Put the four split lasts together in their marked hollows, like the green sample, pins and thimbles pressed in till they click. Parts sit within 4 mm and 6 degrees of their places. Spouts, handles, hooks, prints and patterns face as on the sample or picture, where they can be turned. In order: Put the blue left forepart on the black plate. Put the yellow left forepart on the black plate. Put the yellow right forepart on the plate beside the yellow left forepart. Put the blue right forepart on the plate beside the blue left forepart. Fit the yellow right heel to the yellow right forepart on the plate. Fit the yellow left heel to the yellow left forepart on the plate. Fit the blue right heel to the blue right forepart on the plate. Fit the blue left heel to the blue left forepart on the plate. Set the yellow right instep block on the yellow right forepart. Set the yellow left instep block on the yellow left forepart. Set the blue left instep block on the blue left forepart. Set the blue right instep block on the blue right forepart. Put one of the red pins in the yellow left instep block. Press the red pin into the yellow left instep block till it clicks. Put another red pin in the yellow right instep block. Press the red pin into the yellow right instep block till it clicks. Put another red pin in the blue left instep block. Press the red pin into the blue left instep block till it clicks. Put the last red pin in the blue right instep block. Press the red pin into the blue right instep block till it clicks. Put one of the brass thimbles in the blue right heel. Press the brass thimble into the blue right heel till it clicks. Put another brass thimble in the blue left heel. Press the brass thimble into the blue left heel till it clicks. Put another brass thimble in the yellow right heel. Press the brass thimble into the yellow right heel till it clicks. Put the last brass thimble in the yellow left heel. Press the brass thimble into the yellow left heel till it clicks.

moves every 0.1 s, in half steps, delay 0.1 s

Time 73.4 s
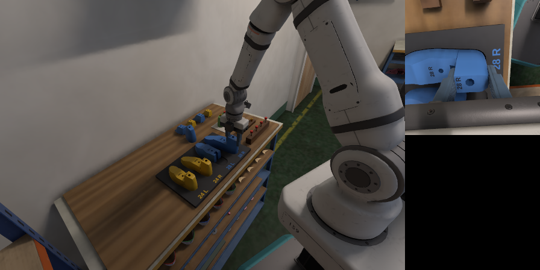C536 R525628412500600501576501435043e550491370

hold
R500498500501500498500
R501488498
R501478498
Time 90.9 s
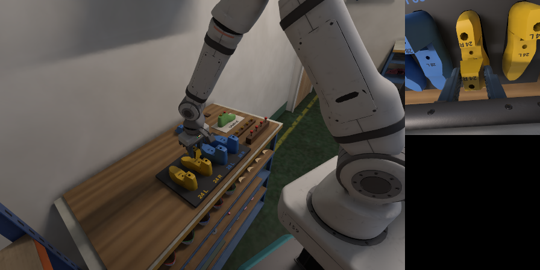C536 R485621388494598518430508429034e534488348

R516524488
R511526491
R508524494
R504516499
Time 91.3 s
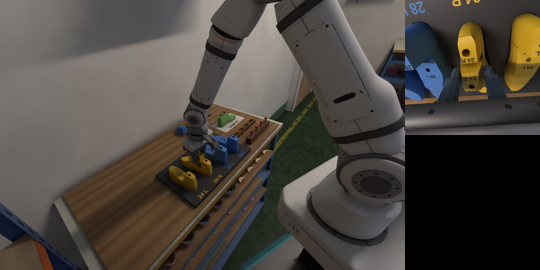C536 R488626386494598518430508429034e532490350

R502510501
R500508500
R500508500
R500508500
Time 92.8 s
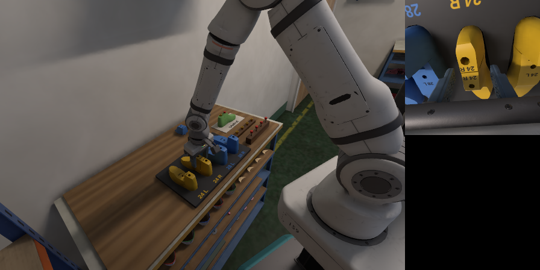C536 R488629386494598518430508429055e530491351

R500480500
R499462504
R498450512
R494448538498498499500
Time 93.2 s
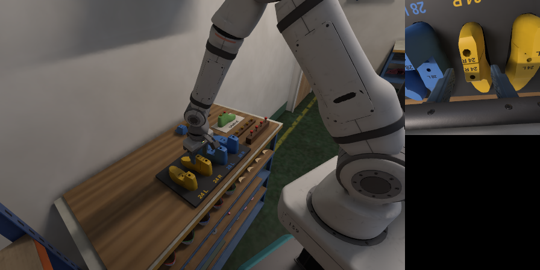C536 R488622388494598518430508429055e534488348

R491456566496496499500
R484470594496496501500
R481484610496494501500
R481494616496494499500
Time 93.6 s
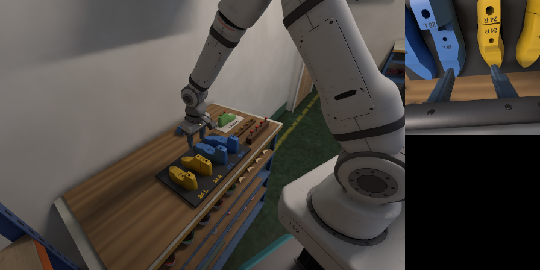C536 R485615406493599514432506426055e537490356

R483500616496494499500
R483504616496494499500
R483508616497496501500
R481514616497496501500
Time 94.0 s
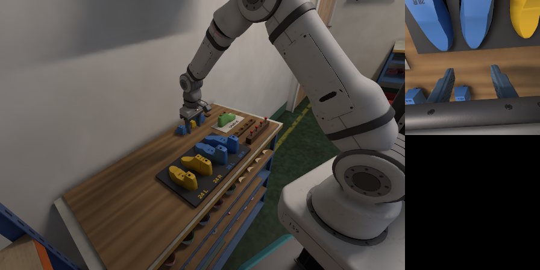C536 R481615431493599510436504424055e534501370

R482516614496494499500
R482520612496494499500
R483524610497496501500
R485528598497496501500
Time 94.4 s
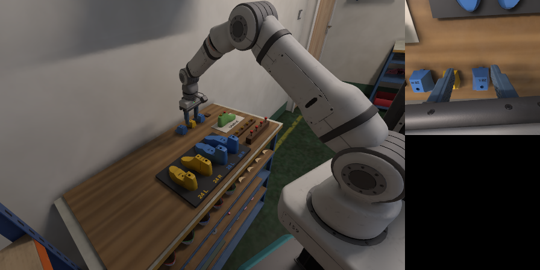C536 R477619455493600507439501421055e530519385

R485528584498496499500
R488528563
R493528548500498500500
R497522528
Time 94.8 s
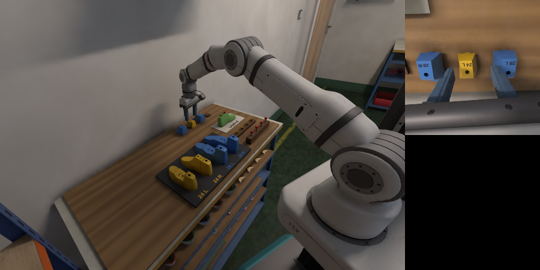C536 R475626469494600505440500420055e528537395

R498518514
hold
hold
hold
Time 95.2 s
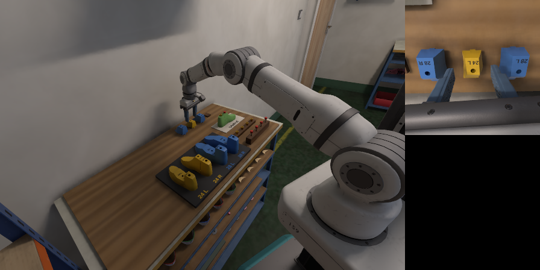C536 R474628471494600505441500420055e528540396

R498510499
R498522499
R500536500
R500542500
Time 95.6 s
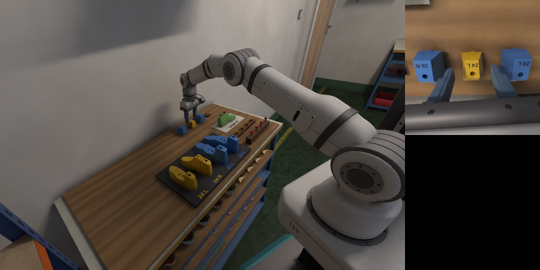C536 R474632471494600505441500420055e527543396

R500534500
R501522498
R500508500
R500502500
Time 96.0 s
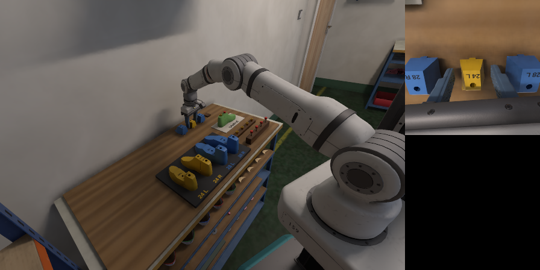C536 R474638471494600505441500420055e527546397

hold
hold
R500500500500500500464
hold
hold
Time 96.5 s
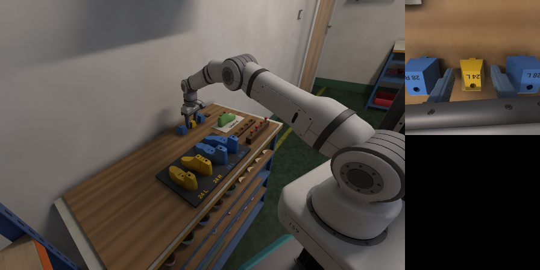C536 R474638471494600505441500420047e527546397

hold
hold
hold
R500494500
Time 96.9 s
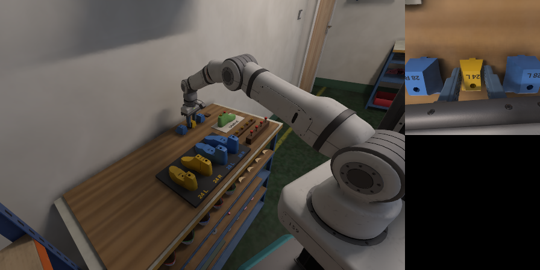C536 R474638471494600505441500420034e527546397

R500482500
R499464489
R499446472
R497436444
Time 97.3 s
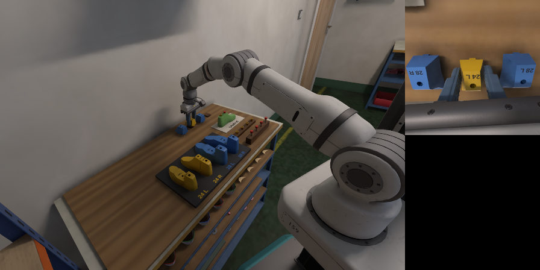C536 R474631468494600505440500420034e527539395

R496440415
R493450393
R492460382
R493468378
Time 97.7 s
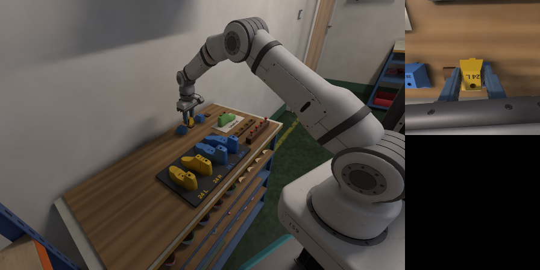C536 R473620447493600506441501420034e528516382

R495474379
R493480378
R494484376
R492488375
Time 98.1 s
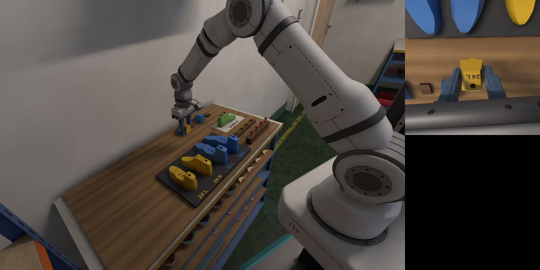C536 R472616421493600505441501420034e529501367

R494492376
R494496376
R494500376
R493506384
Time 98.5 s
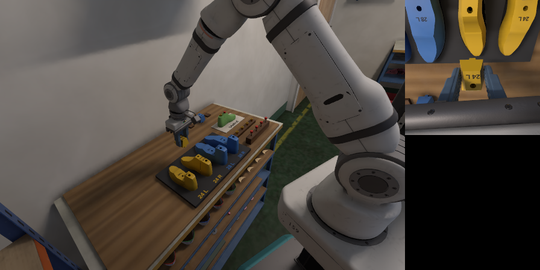C536 R471615394494600506441501420034e529493353

R494512395
R494520414
R496524434
R497524457
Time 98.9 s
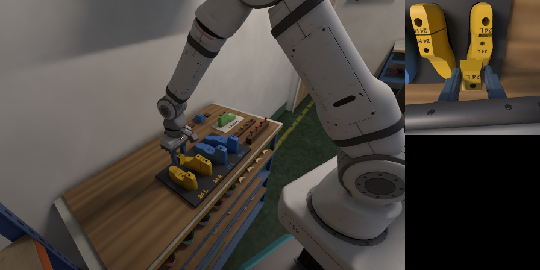C536 R470619375494600505441501420034e527491344

R499520479
R501514492
hold
hold
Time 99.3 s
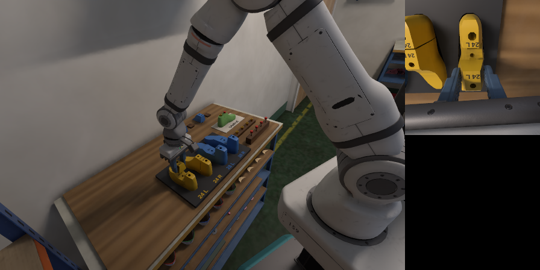C536 R470622372494600505441500419034e525492344

hold
R503502497
R508506494
R514510490
R517516487
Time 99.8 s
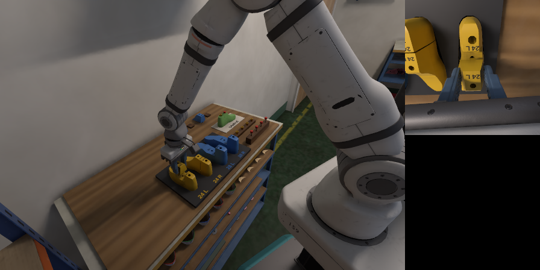C536 R471623371493600505441500420034e525492344

R512518489
R506518494
R505514497
R503510499
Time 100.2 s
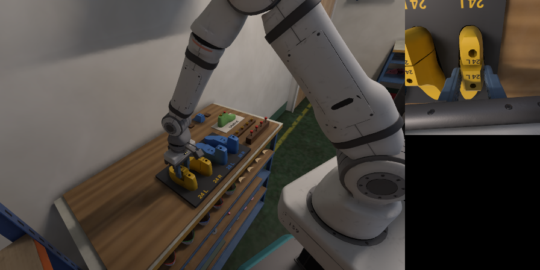C536 R473627369494600505441500420034e524493344

R500506500
R500508500
R500508500
R500508500
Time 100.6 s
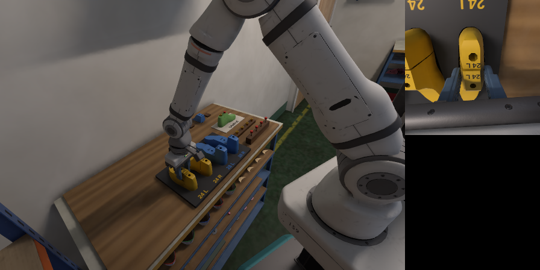C536 R473629369494600505441500419034e523494344

hold
hold
hold
R500498500500500500527
hold
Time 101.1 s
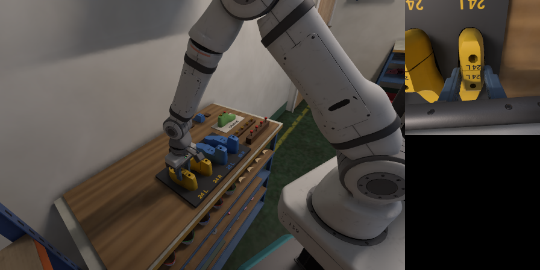C536 R473630369494600505441500419034e523494345

R500498500
R500498500
R500490500
R500478500
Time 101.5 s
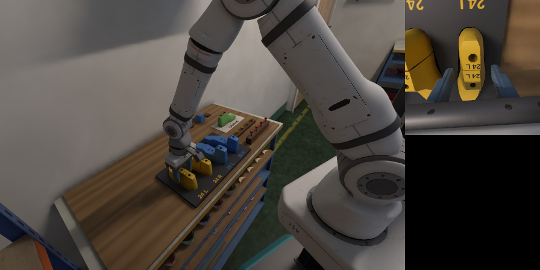C536 R473629369494600505441500419061e523493344

R501464503
R499454510
R495458536498500499500
R491466566
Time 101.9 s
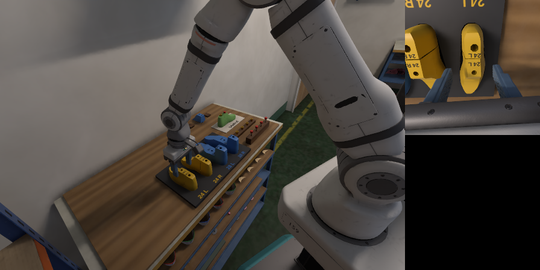C536 R473620372494600505441500419061e528490344

R488478595499500497500
R488486610499500497500
R487492618499500497500
R486496620499500497500
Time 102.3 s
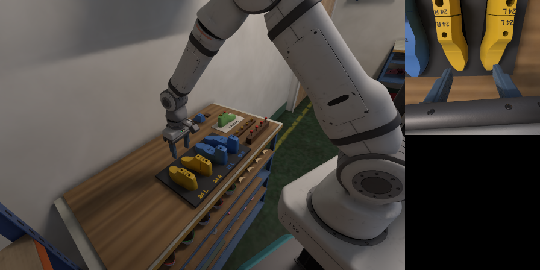C536 R470616394495600503441500419061e528495354

R486500620499500497500
R486504620499500497500
R486508620499500497500
R486510620499500497500
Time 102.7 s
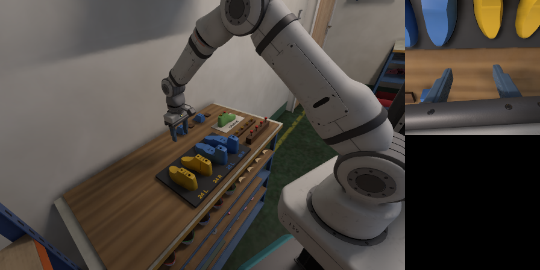C536 R467617420497600501441499419061e525506369

R487514618
R486518613501500498500
R487522603501500498500
R490524589501500498500
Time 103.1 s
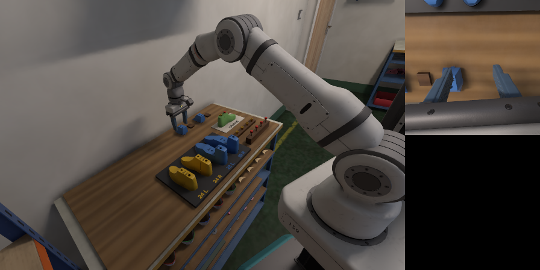C536 R464620444499600500441500419061e521524382

R492524571501500498500
R493524553
R495522530
R498516514
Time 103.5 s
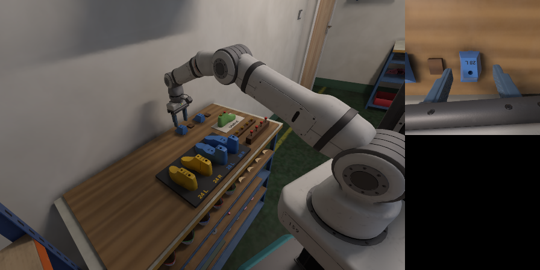C536 R462626456501600500441500419061e520539389

R499508504
hold
hold
hold
R500512500
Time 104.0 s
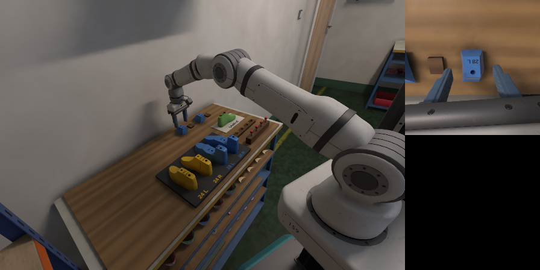C536 R462627457500600500441500419061e520540390

R500526500
R500540500
R500546500
R500538500
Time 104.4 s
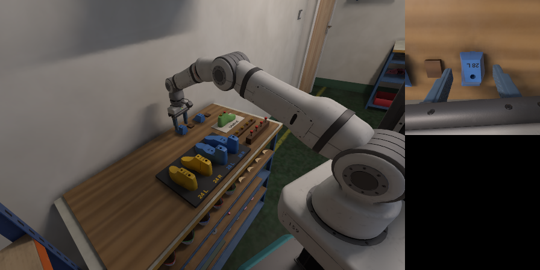C536 R462633457500600500441500419061e519545390

R500526500
R500510500
hold
hold
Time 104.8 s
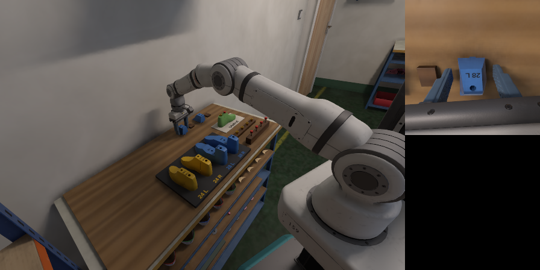C536 R462638457500600500441500419061e518547391

R500500500500500500464
hold
hold
hold
hold
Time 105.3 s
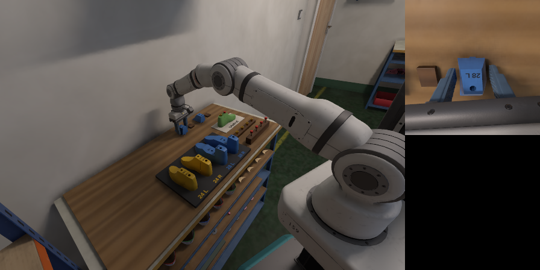C536 R462638457500600500441500419041e518547391

hold
R500496500
R500486500
R501474496
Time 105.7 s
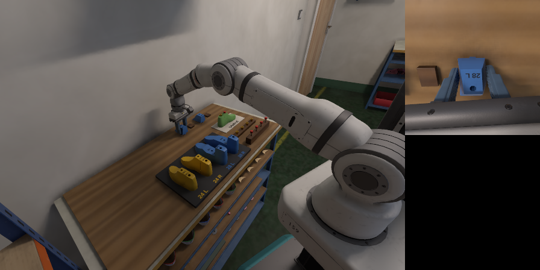C536 R462637457500600500441500419040e519546391

R513464481
R525456462
R543450438
R558452418
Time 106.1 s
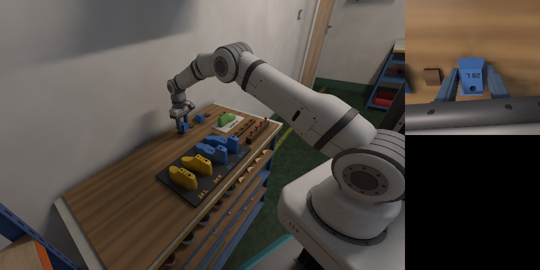C536 R467628449500600501441500419040e522529386

R567456404
R569460398
R569466396
R569472396
